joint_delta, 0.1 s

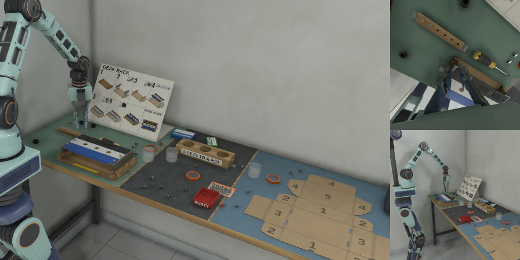R joints -19 34 -17 109 13 40 127, 496 38 115, 0 -1 -100, 73 -69 1, 20. Torso joints 427. Base. Camera -824 -1027 962, 83 33 -45, 41 -91 9

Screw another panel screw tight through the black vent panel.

R485523530454478516448500 B500500500
